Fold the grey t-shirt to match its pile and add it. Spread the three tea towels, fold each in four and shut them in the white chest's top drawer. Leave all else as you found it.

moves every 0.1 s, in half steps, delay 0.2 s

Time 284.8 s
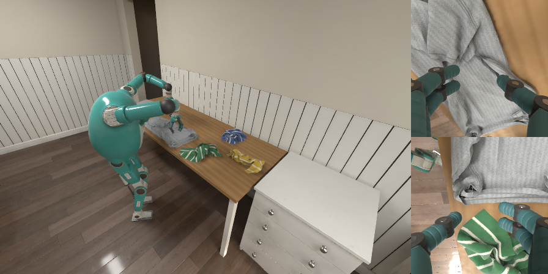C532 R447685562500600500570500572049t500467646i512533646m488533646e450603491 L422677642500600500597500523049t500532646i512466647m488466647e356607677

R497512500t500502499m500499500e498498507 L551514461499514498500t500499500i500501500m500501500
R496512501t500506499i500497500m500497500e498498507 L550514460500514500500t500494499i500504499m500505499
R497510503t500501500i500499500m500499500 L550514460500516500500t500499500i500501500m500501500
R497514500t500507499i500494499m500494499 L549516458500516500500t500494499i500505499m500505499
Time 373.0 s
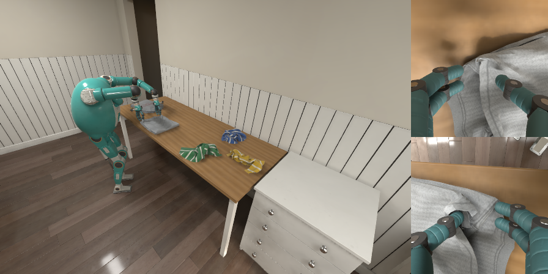C532 R340709657524595481425531558042t500470646i512529647m488529647e356619608 L377709694519595476558469425043t500531646i512471647m488471646e304634746

R499498502503498502500m500503500 L498498499503506502500t500504500i500496500m500496500
R500496503503496502500t500496500i500505500m500504500 L497498500503506502500t500504500i500496500m500496500
R500496503504496505500t500497500m500503500 L498496499505506504500t500504500i500496500m500496500
R500496503504498505500t500496500i500504500m500504500 L500496497505506504500t500503500i500496500m500496500
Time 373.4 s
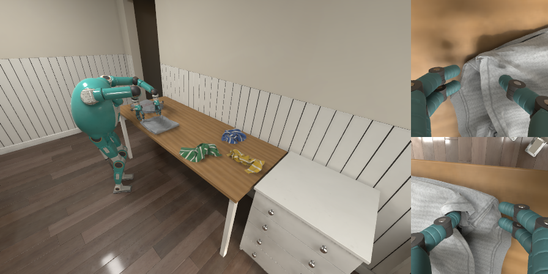C532 R340708657522596484423527557052t500465646i512534647m488534647e357619605 L376708694516596478555473421053t500536645i512465646m488466646e305633745

R502498501502498504500t500496500i500503500m500504500 L500496497505506504500t500504500i500496500m500496500
R502498501502496504500t500496500i500504500m500504500 L498498499503506502500
R502496501t500497500m500504500 L498498499503504502500t500503500i500497500m500497500
R502498501502498501500 L498498499503504502500
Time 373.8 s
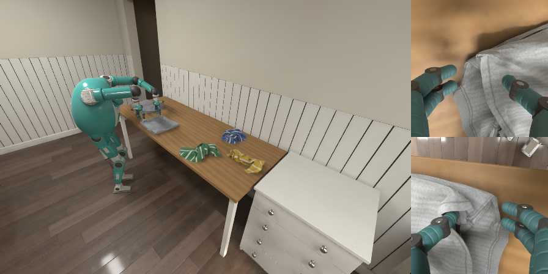C532 R340707658519597486421523556059t500461646i512537647m488537647e358619604 L376707694513597481552477418061t500539645i512462646m488462646e307632744

R502498501502498501500 L500498500
Rt500499500i500501500
hold
hold
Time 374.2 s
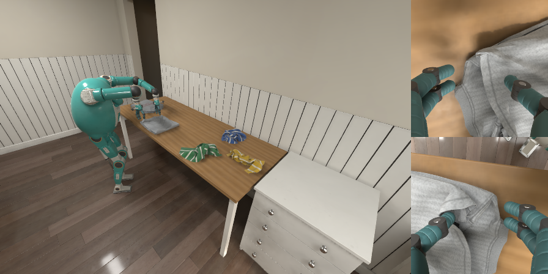C532 R340707658518598488419521555065t500459646i512540647m488541647e358618603 L376707694511598482550479416066t500542645i512459646m488459646e308632743

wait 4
R499498502
R498500503
R495502504
R490504507
R487506510
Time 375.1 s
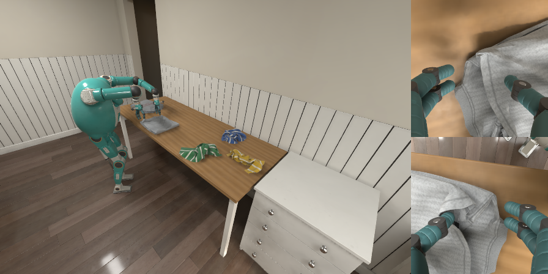C532 R340707659518598488419521555066t500458646i512541647m488541647e358619603 L376707694511598482550479416066t500542645i512459646m488459646e308632743

R483506512
R483504512
R482502514
R482500514
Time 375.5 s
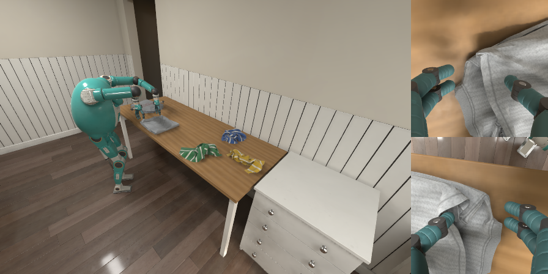C532 R337708661518598488419521555066t500458646i512541647m488541647e356620606 L376707694511598482550479416066t500542645i512459646m488459646e308632743

R480500517
R479498519
R480498517
R482496514
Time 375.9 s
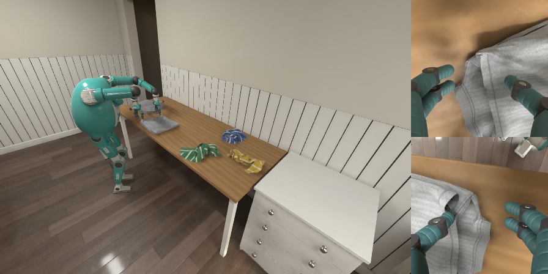C532 R332708664518598488419521555066t500458646i512541647m488541647e354621610 L376707694511598482550479416066t500542645i512459646m488459646e308632743

R487492510
R494488505
R502482501
R503476500
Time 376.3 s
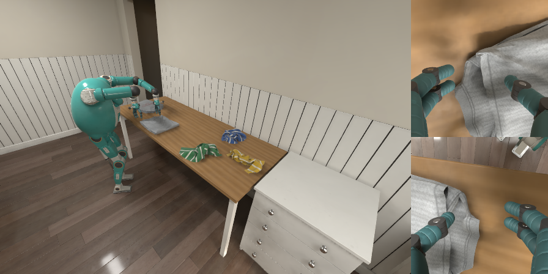C532 R329707667518598488419521555066t500458646i512541647m488541647e353621613 L376707694511598482550479416066t500542645i512459646m488459646e308632743

R504472498
R504476498e502478494
R507484498
R508490496
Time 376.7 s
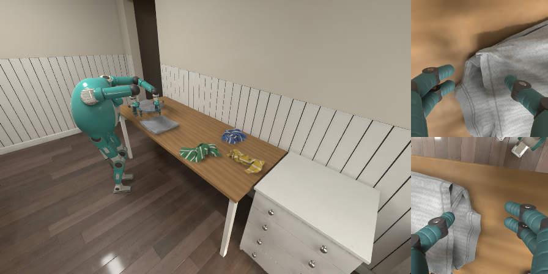C532 R330701667518598488419521555066t500458646i512541647m488541647e353617612 L376707694511598482550479416066t500542645i512459646m488459646e308632743

R510496493
R513498490
R516498485
R520498483
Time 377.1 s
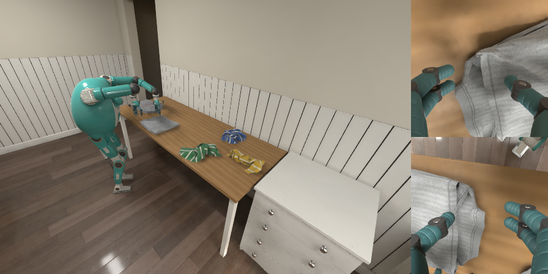C532 R331699666518598488419521555066t500458646i512541647m488541647e354615610 L376707694511598482550479416066t500542645i512459646m488459646e308632743

R520498483
R519500484
R517500488
R514500488
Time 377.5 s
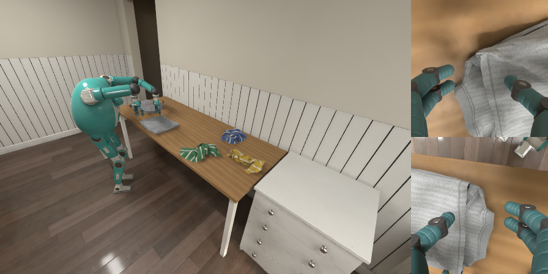C532 R336699662518598488419521555066t500458646i512541647m488541647e357615605 L376707694511598482550479416066t500542645i512459646m488459646e308632743

R509500492
hold
hold
hold
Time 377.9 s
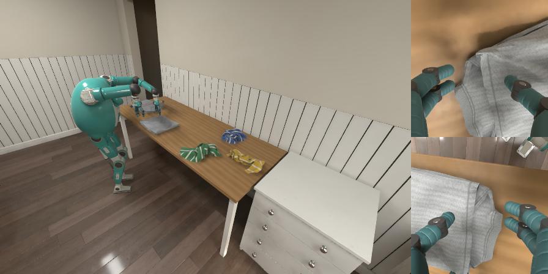C532 R338699660518598488419521555066t500458646i512541647m488541647e358614603 L376707694511598482550479416066t500542645i512459646m488459646e308632743

R504504498 L500500497
R510508497502500501500 L500500493
R515514494 L501500488
R516520492 L501502486502500501500
R515522494500500503500 L500504487
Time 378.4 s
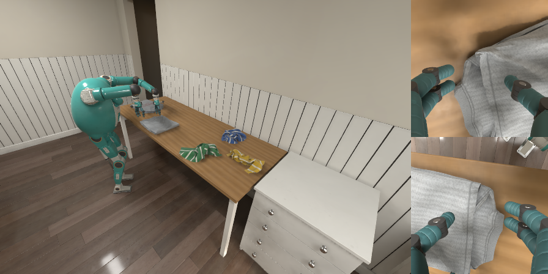C532 R339700660517598489419521555066t500458646i512541647m488541647e358615602 L376707693511598482550479416066t500542645i512459646m488459646e308632743

R514522495 L500504490
R511522496 L500504493500500503500
R508522496 L502506494
R504522498502500501500 L501508496
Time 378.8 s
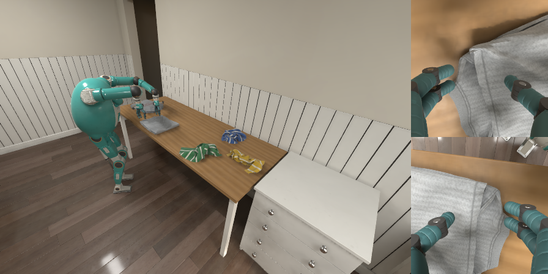C532 R343705658516598489419519555066t500458646i512541647m488541647e359619600 L376707690510598483550480416066t500542645i512459646m488459646e310633741

R501524498 L500512497
R500524500 L500520500
R499524502 L499526502
R500520500 L499522502
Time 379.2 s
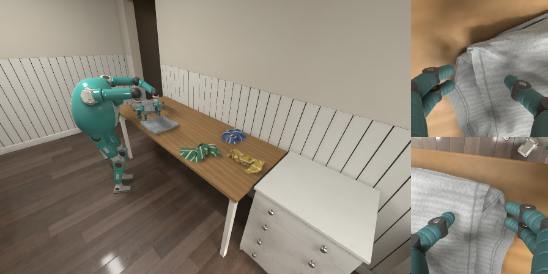C532 R343710658515598489419519555066t500458646i512541647m488541647e360622600 L376709689509598483551481416066t500542645i512459646m488459646e310634740

R500514500 L500516500
hold
hold
hold
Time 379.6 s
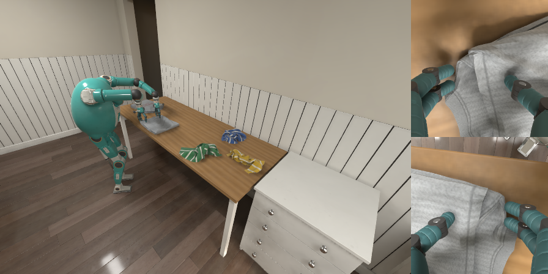C532 R343714658515598489419519555066t500458646i512541647m488541647e359624600 L376714690509598483551481416066t500542645i512459646m488459646e311636740

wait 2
R501502498 L500502500
R501504498 L500506500
R501506498 L501508498
R500506500 L501506498
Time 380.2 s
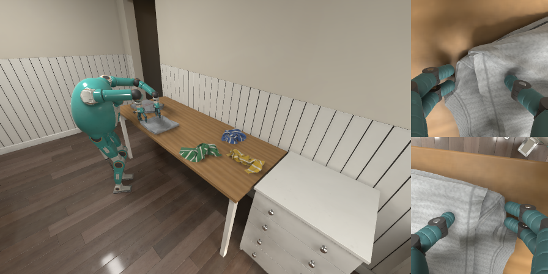C532 R343714658515598489419519555066t500458646i512541647m488541647e359624600 L376714690510598483551481416066t500542645i512459646m488459646e311636740

R500506500 L501506498
R501506498 L500506500
R501506498 L500508500
R501508498 L501508498
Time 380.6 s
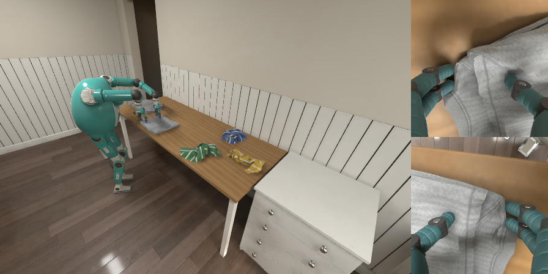C532 R344715658515598490419519555066t500458646i512541647m488541646e359625600 L376716689509598483551481416066t500542645i512459646m488459646e311637739

L501510498
R503506500i500501500
L500506500m500500501
Li500500501
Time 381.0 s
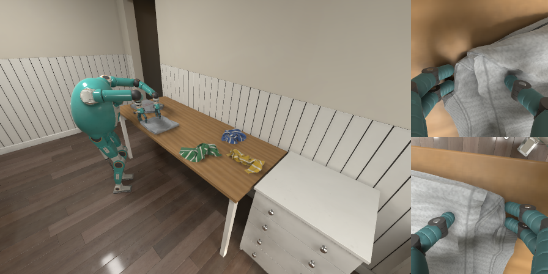C532 R343715658515598490419518555065t500458646i512540646m488540646e359626600 L376716689509598484551481416066t500542645i512459646m488459646e311637739

hold
Ri500502501m500501501
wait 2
Rt500502499i500499500m500498500 Lt500497500i500502500m500502500
R503506500498502496500t500508499i500494500m500494500 L501506498t500491499i500507500m500507500
R504504498t500513498i500490499m500490499 L501506498497500498500t500485498i500511499m500511499
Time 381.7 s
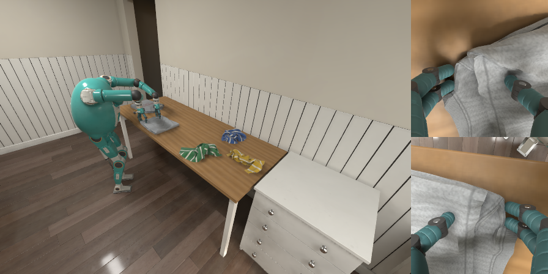C532 R343715658515598490418518555065t500458646i512540647m488541646e360626600 L376716689509598484551482416066t500542645i512459646m488459646e311637739

R505504496496500495500t500516498i500486499m500486499 L502504497t500484497i500514498m500514498
R505504496t500515497i500487498m500487498 L502502497497500498500t500486497i500513498m500513498
Rt500509499i500491499m500491499 L504502498495500496500t500493499i500509499m500509499
R501502498498500499500t500504500 L503502500i500504500m500504500
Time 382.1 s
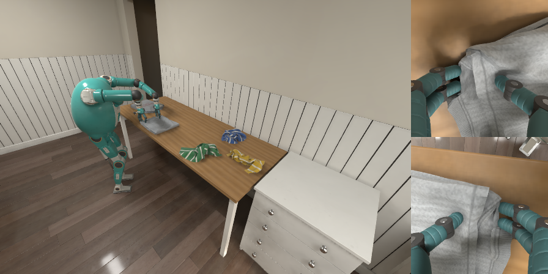C532 R344716657517598489419520555036t500474643i512527645m488528645e359626601 L376716689510598483550480416035t500525643i512473645m488472645e311638739

R501504498497500498500t500497502i500501501m500501501 L500504500t500504502i500498501m500498501
R503504500t500493502i500505501m500504501 L500506497498500499500t500507503i500495502m500495502
R503504500500500497500t500492502i500506502m500505502 L501508496t500508503i500494502m500495502
R502504497500500497500t500496502i500504502m500503502 L501510496497500500500t500503501i500498501m500498501
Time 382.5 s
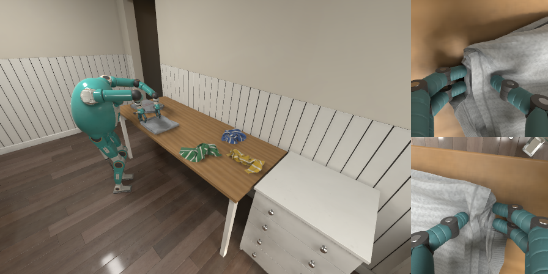C532 R345716657518598487419522555033t500475644i512525645m488525645e359626601 L377717688512597481550478416034t500525644i512474645m488474645e310638739

R502506497498500499500t500499501m500503502 L502510497497500500500i500498501m500498501
Rt500502500i500500501m500500501 L500510497496500499500t500498500i500500501m500500501
R502508497497500498500t500509497i500495499m500495499 L501510496t500492498i500504500m500504500
R505508496t500514496i500491498m500491498 L501508496497502498500t500487497i500509499m500509499
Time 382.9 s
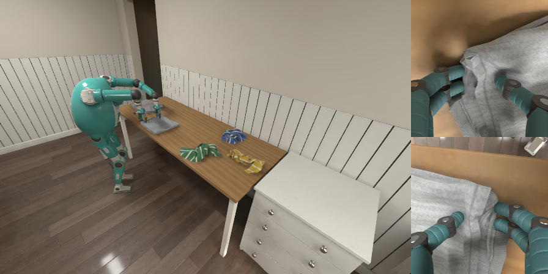C532 R345716657519597487420523555038t500471646i512526646m488526646e359625602 L377716688512597480550477417038t500528645i512473646m488473646e310638739

Rt500515496i500489498m500489498 L502508494497502498500t500485495i500511498m500511498
R505504496498500496500t500511497i500491498m500491498 L502504497497500498500t500488496i500510498m500510498
Rt500509498i500492499m500492499 L502502497t500491498i500508499m500508499
R501502498t500508498i500493499m500493499 L501502498497500498500t500493499i500506499m500506499
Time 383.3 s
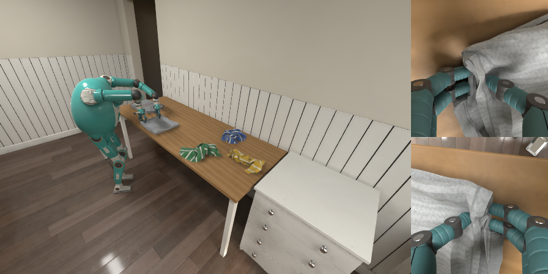C532 R346717656521597486420525554015t500484642i512516644m488517644e358626602 L377717687513597478549474417014t500514641i512483644m488483644e310639740

R502504497498500499500t500507498i500494499m500493499 L501504498i500506499m500505499
Rt500507498i500494499m500493499 L501504498t500494499i500506499m500505499
R502506497t500508497i500494498m500493498 L502506497i500506499m500505499
Ri500494498m500493498 L502508497t500493498i500506498m500506499
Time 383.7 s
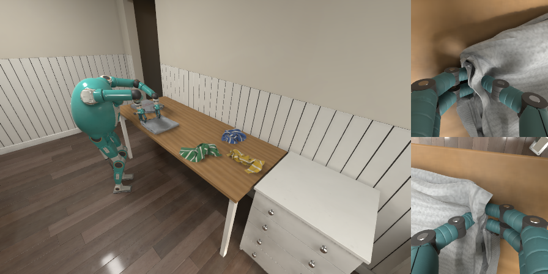C532 R346717656522596485420527554009t500487642i512513644m488513644e358625603 L378717687514596477549473417006t500510642i512487644m488487644e309640740

R504506498i500493498m500493498 Li500507498m500507499
R505508496 L500508497t500493498m500507498
Rt500508497 L501508496i500508498
Rm500493498 Lt500492497m500507498
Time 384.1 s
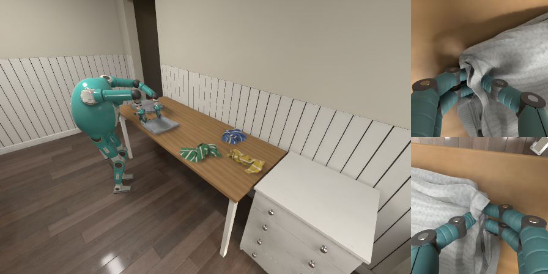C532 R346717656522596485420527554007t500488642i512512644m488512645e358626603 L378718687514596477549472417004t500509642i512488645m488488645e310640740

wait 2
R502504497 L501506498
hold
R502506497t500509497
L500504500
Li500508497m500508497
Ri500493498 Lt500491497
Rm500493497
Li500509497
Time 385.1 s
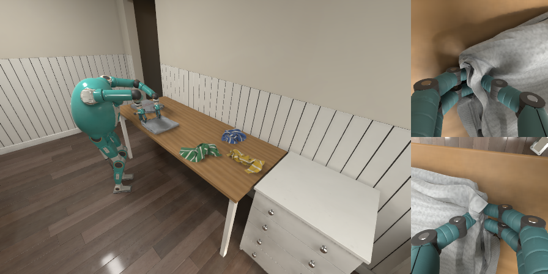C532 R346717656522596485420527554007t500488643i512511645m488512645e358626602 L378717686514596476549472417004t500509643i512488645m488488645e310640739

R502506497
hold
Rm500493498 Lt500491496
R502502497 L501502498
R502496497500502500500 L501496498499498502500
R504488495t500509497m500492497 L502486497500498503500
R504478495500504503500 L504478495502496501500
R504472495t500510497i500493498 L505472494502496501500m500509497
R504470495500504503500m500493498 L505468496503496502500i500509497
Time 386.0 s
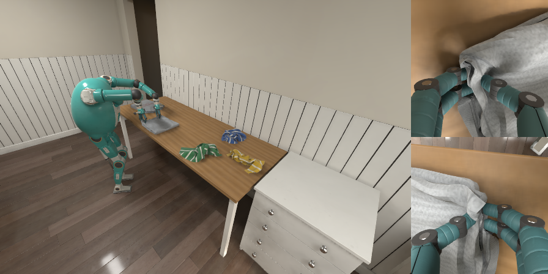C532 R347716655522596485421527555006t500488643i512511645m488511645e359625602 L378716686513596477550473418003t500509643i512488645m488488645e310639739

R505468494503504502500t500510496i500492498 L505468496503494502500
R505468494502504504500i500491497m500492497 L506468495503494502500t500490496
R508468493502502504500t500510495m500491497 L508470493505496504500
R506470492502502504500t500511495 L509470492505496504500
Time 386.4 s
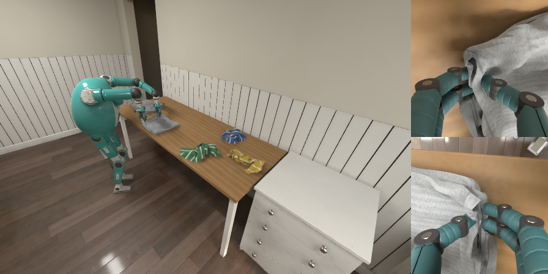C532 R348709654520597485422525557005t500489644i512511645m488511645e360621598 L380709685514597479553475419003t500509643i512489646m488489645e312635739

R506470492504504505500 L509470492505496504500i500510496
R506470492i500491497 L509470492505496504500m500509496
R509470492504502505500 L509470492504496505500
R510470490504502505500 L510470490502496504500
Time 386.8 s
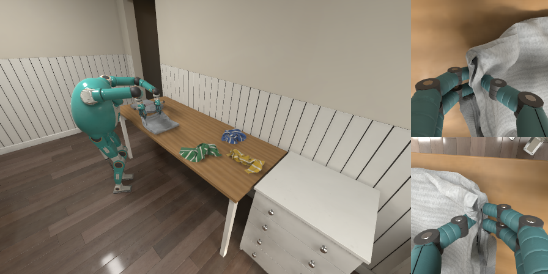C532 R349702653517598487422521559004t500489644i512511645m488510645e362617594 L381702684512598483557479420003t500509643i512489646m488489645e314631737

R510470487504504505500 L510470490505496504500
R510470490502504504500i500490496 L512470491505496504500
R511472488502502504500 L511470488505496504500
R511472488504502505500e505478474 L512470487505496504500
